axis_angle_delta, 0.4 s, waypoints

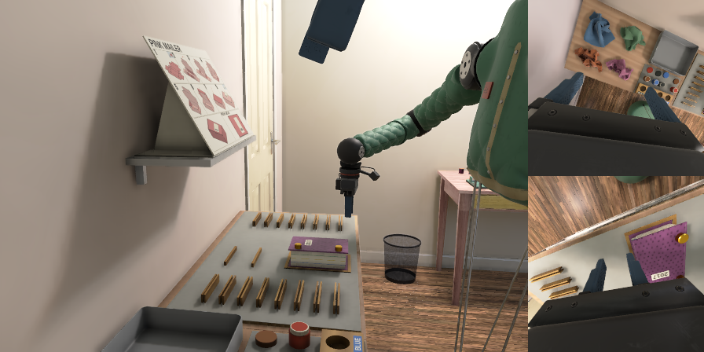R 440 -358 154, 0 0 -100, 22 97 0, 38. L 586 762 604, 36 2 -93, 4 -100 0, 110. Base. Camera 599 1049 573, 9 -97 -21, -100 -9 -1

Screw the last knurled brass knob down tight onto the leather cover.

right position: 0.0 -0.4 0.2; rotation: -0.68 0.25 0.69 0.1
left position: 0.1 0.0 0.0; rotation: 0.99 -0.09 0.10 0.2
base: 0.0 0.0 -0.1
